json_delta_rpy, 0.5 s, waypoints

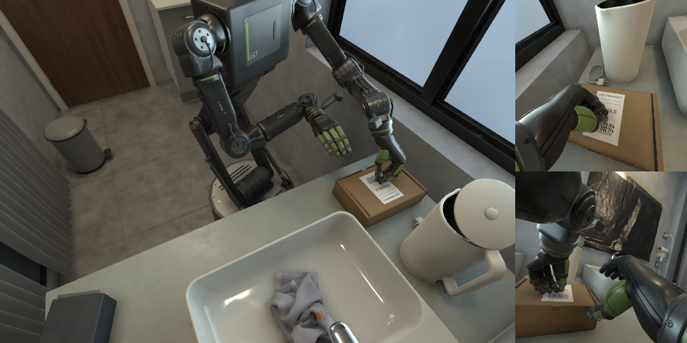R 473 -33 139, 81 -19 -56, 39 -54 75, 75, tips 15 1 124, 21 92 126, 4 92 126, -12 92 121, -27 94 108. L 602 -8 89, 5 -43 -90, -97 -24 6, 0, tips 15 -43 124, 21 -54 126, 4 -50 125, -12 -59 119, -27 -54 109. Base. Camera 700 -627 742, -46 45 -77, 71 70 -2

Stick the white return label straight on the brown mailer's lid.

{"right": {"position": {"x": -22.1, "y": -33.6, "z": 14.8}, "rotation": {"roll": 10.8, "pitch": -3.2, "yaw": -2.3}, "thumb": {"thumb_x": 0.1, "thumb_y": 0.1, "thumb_z": 0.0}, "index": {"index_x": -0.3, "index_y": 0.2, "index_z": -0.1}, "middle": {"middle_x": 0.0, "middle_y": 0.2, "middle_z": 0.0}, "ring": {"ring_x": 0.0, "ring_y": 0.1, "ring_z": -0.1}, "little": {"little_x": 0.0, "little_y": 0.2, "little_z": 0.0}}, "left": {"position": {"x": -16.8, "y": -22.7, "z": -9.6}, "rotation": {"roll": -0.4, "pitch": 1.4, "yaw": 0.6}, "thumb": {"thumb_x": 0.0, "thumb_y": -3.4, "thumb_z": -0.5}, "index": {"index_x": -0.6, "index_y": 2.9, "index_z": -0.5}, "middle": {"middle_x": 0.2, "middle_y": 1.6, "middle_z": -0.2}, "ring": {"ring_x": -0.8, "ring_y": -6.2, "ring_z": 2.4}, "little": {"little_x": -0.1, "little_y": 0.0, "little_z": 0.0}}, "base": {"forward": -0.1, "left": 0.1, "turn_left": 0.0}}
